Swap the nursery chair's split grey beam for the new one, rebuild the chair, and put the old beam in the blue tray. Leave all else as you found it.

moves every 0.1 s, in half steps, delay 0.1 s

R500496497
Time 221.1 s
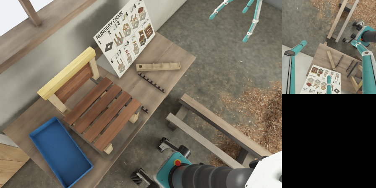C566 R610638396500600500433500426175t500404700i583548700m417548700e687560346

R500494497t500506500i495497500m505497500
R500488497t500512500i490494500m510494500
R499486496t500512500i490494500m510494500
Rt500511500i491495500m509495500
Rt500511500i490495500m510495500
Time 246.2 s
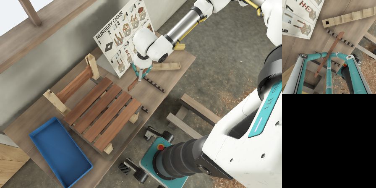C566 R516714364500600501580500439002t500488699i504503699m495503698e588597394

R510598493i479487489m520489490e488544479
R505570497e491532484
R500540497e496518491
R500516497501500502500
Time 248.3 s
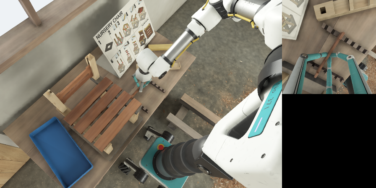C566 R517737362498600501580502440002t500489699i503504699m496504698e585607389

Rt500519493i481485489m518488491
Rt500509497i490492495m509494496
Rt500499500i500500501m500500501
Ri501500500m499501500
Rt500499500i501501500m499501500
Rt500499500i501501499m498501499
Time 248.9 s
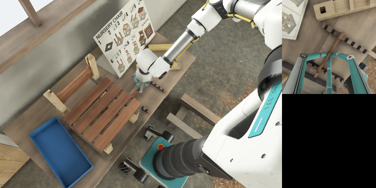C566 R517737362498600501580502440007t500486699i505505699m494505699e585607389

Rt500497499i503501499m498501499
Rt500493500i511504500m493503501
Rt500495500i510504500m492503501
Rt500499500
Rt500502500i502500500
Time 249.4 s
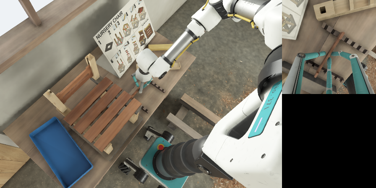C566 R517737362498600501580502440021t500480699i514509699m488508699e585607389

R500484500
R499464498
R495438493
R489418484i501501500
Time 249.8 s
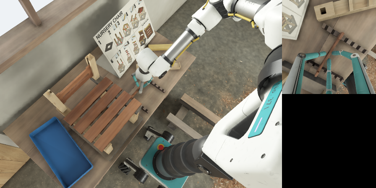C566 R517734362498600501580502440023t500482699i516509699m485509699e586605390

R477398474t500502499i497499499m503498499
R466384465t500507498i491495497m508495497
R457374459t500501500i498499500m502499500
R453370455500500497500t500505499i494496498m506496498
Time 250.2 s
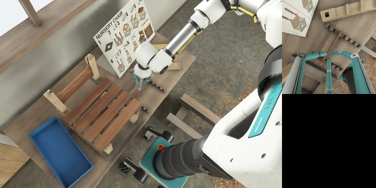C566 R513717359497600501580503440012t500486698i511506697m490506697e586599394

R451370451t500496501i505503502m494503502e457452515
R448370451t500496501
R447372449
R444372449499500498500i502501501
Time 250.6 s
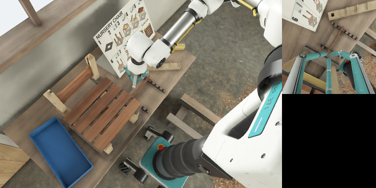C566 R506699352498600501580502440019t500484699i514508699m486508699e580593395

R442374448
R437376449
R433378447500500497500
R429382447
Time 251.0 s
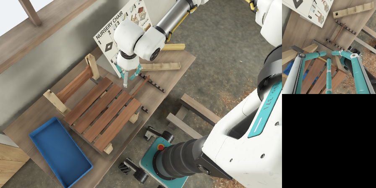C566 R496678344498600501580502440023t500482699i516509700m485509699e570586396

R420388446
R412396447499500498500e406446473
R398410449
R386424453
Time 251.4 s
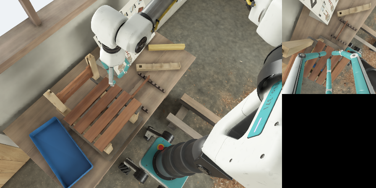C566 R483660336499600501580501440023t500482699i516509700m485509699e554578393

R373444462499502498500
R367462474
R372482485
R388504493
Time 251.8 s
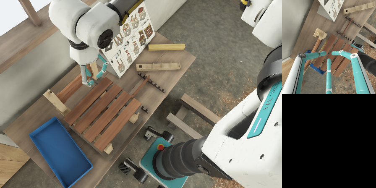C566 R461649329500600500580500439023t500482699i516509700m485509699e533572381

R419522496
R453534499
R480532499
hold
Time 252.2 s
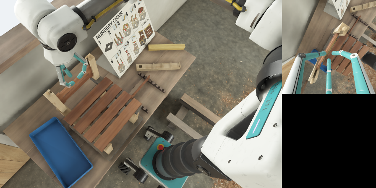C566 R448652329501600500580499439023t500482699i516509700m485509699e527573375

hold
hold
hold
hold
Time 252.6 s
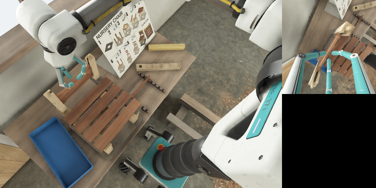C566 R447654329500600500580500439023t500482699i516509700m485509699e527575375

R500500497
R500512497
R500524497
R499532496
R499532498
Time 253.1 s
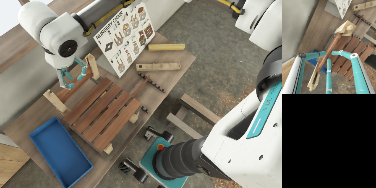C566 R447658329500600500580500439023t500482699i516509700m485509699e527577375

R499522498
R500512497
hold
Rt500502500i497499500m502499500
